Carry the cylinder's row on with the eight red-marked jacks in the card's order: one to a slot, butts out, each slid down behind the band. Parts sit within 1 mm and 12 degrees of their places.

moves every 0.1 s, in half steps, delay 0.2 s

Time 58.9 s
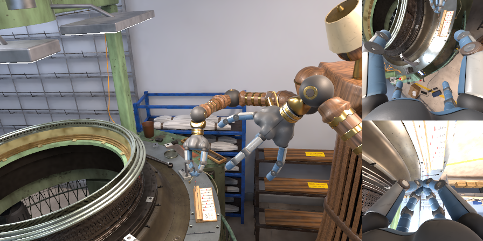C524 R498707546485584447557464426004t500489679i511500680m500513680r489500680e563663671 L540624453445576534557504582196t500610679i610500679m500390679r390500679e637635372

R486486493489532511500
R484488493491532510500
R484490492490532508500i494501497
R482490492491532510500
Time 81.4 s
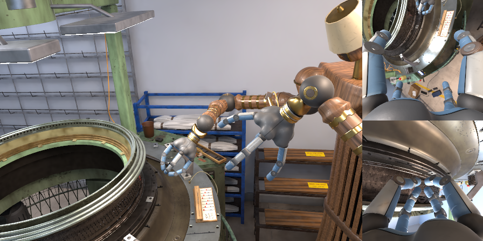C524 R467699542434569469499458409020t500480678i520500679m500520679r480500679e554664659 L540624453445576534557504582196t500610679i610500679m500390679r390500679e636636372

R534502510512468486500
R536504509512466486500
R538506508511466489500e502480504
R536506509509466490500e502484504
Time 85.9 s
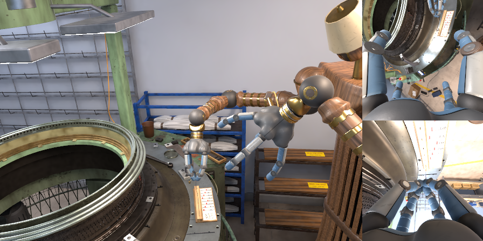C524 R498708539489585448560464429003t500490680i511500680m500512680r488500680e558662665 L540624453445576534557504582196t500610679i610500679m500390679r390500679e636635372

R487482501487534510500e515510515
R484486502488534512500t500504497i494500496r507501496
R484488502489534511500m499493496
R482488503489534509500
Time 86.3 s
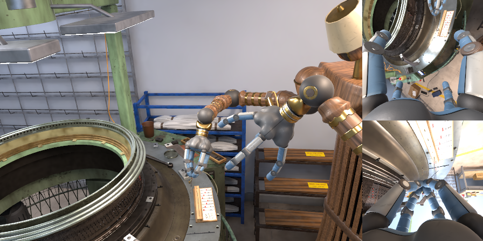C524 R495704540469578446543460419003t500490679i511501680m500512680r488500680e563663671 L540625453445576534557504582196t500610679i610500679m500390679r390500679e636635372

R479490502491534510500t500504498i494500497
R477494501491536510500
R477496501491536510500
R477496501493536509500
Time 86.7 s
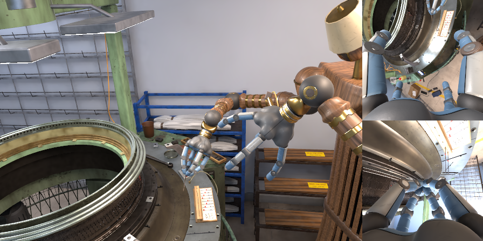C524 R489702540449571451524457413003t500489679i512500679m500512680r488500680e564668671 L540624453445576534557504582196t500610679i610500679m500390679r390500679e636635372

R478496498494538507500e477522464
R478498498494538507500
R480500498494536507500r506502497
R480502499494538507500m498493497
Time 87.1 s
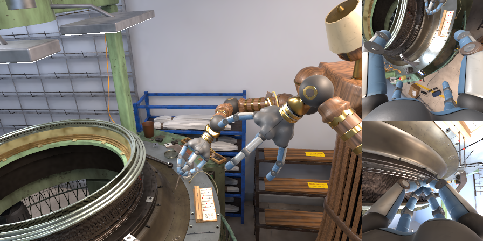C524 R483701541433565463501452412003t500489679i512500680m500512680r488500680e561675665 L540624453445576534557505582196t500610679i610500679m500390679r390500679e636635372

R482502499493538505500
R486502497495538504500
R492502497495536504500e469512441
R496504495494534502500
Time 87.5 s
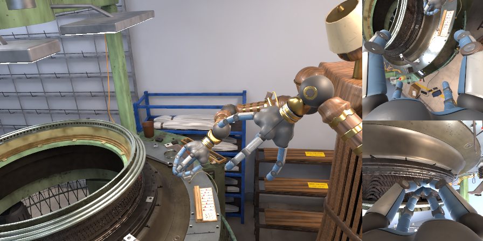C524 R477701541423561480479447418003t500489679i512500680m500512680r488500680e556681655 L540624453445576534557505582196t500610679i610500679m500390679r390500679e636635372

R497504499496528502500
R500502500496520502500
R503500501498510501500t500503498
Ri495500497
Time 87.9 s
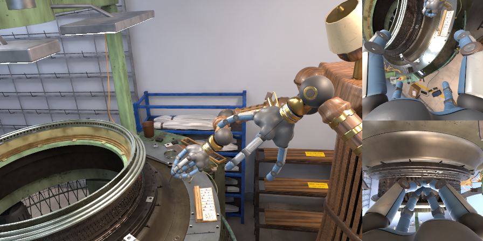C524 R476702540420559496462443427003t500489679i512500680m500512680r488500680e551683644 L540625452445576534557504582196t500610679i610500679m500390679r390500679e636635372

R502498504
Rm498494496
hold
hold
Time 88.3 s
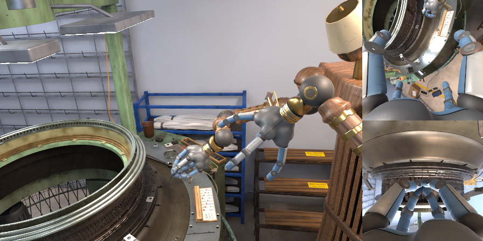C524 R476702540419559498460443428003t500489679i512500679m500512680r488500680e550684642 L540624453445576534557504582196t500610679i610500679m500390679r390500679e636635372

hold
R481488501
R458476502501502502500
R436468503e483468485
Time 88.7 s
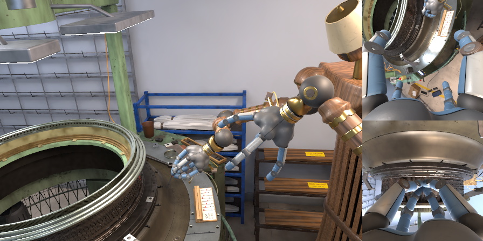C524 R475702540419559498460443428003t500489679i512500679m500512680r488500680e550684642 L540625453445576534557504582196t500610679i610500679m500390679r390500679e636635372

R421466502e482466482
R421470502e483472479
R429476501t500503498e485478478
R445482503e489482483
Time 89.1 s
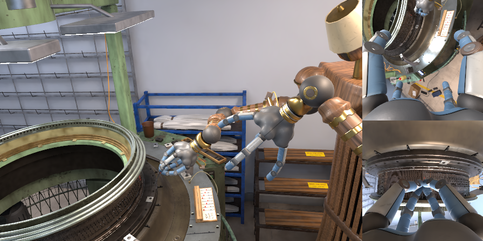C524 R460696540419559499459444428003t500489679i512500679m500512680r488500680e547678638 L540625453445576534557505582196t500610679i610500679m500390679r390500679e636635372

R462488503499498503500
R474492504497498503500i495501497
R483498505495498504500
R489500505494498507500
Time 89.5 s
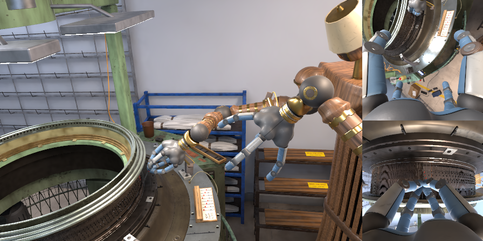C524 R448693539419559499460443428004t500489679i512500679m500512680r488500680e544674635 L540625453445576534557504582196t500610679i610500679m500390679r390500679e637635372

R493500505493498509500
R494498502498498510500
R496498502505500511500
R498498501506502510500
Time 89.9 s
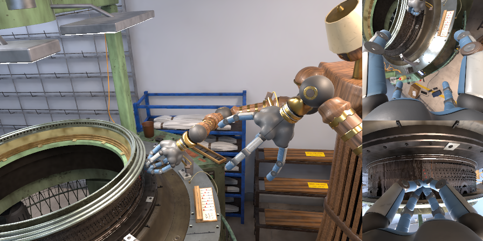C524 R445693540416554495464438430004t500489679i512501679m500512680r488500680e545676636 L540624453445576534557504582196t500610679i610500679m500390679r390500679e637635372

R498500501506504510500
R498498501507504512500
R498498501505502513500
R495500504498500512500
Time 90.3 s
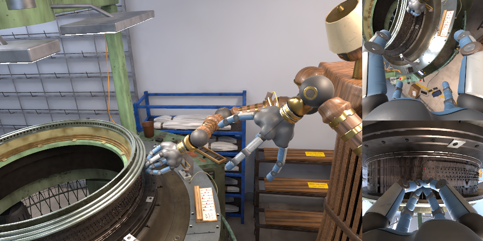C524 R443692539412548499468439428004t500489679i512501679m500512680r488500680e545677635 L540625453445576534557504582196t500610679i610500679m500390679r390500679e637635372

R493500505493498509500r505503497
Re502502506
R500496504t500503498
Ri496500498
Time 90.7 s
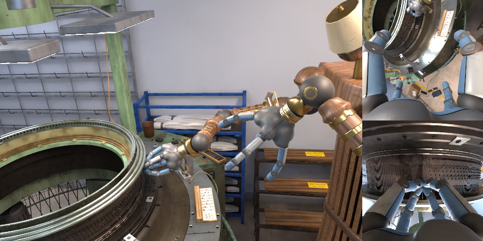C524 R442693539409541499472436428003t500489679i512501679m500512679r488500680e546680636 L540624453445576534557504582196t500610679i610500679m500390679r390500679e637635372

hold
hold
R501496502504500498500t500503498
R501496502506502500500
R499496503509502501500r504504497
